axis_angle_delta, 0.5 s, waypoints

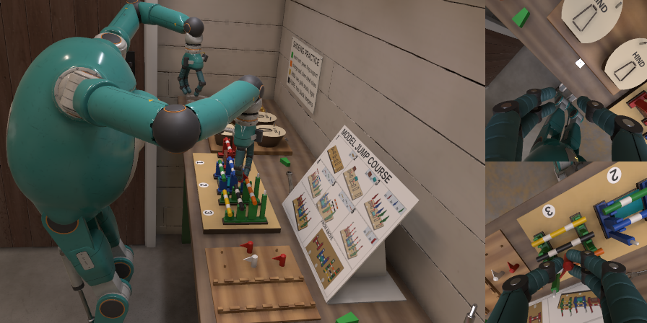R 418 -255 142, 0 0 -100, 40 92 0, 3, tips 0 -11 145, 12 8 146, -12 10 147. L 316 332 189, 1 0 -100, 70 -72 1, 28, tips 0 23 145, 12 -22 146, -12 -22 147. Base. Camera 203 -1318 685, 18 89 -42, 98 -16 9

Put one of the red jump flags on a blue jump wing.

right position: 2.5 8.7 2.0; rotation: 0.00 0.00 1.00 43.4; gripper: 0.0; thumb: 0.0 0.6 -0.3; index: 0.0 -0.3 -0.1; middle: 0.0 -0.5 -0.2
left position: 0.0 0.0 0.1; gripper: 2.8; thumb: 0.0 0.1 0.0; index: 0.0 0.0 0.0; middle: 0.0 0.0 0.0
base: 0.0 0.0 0.0
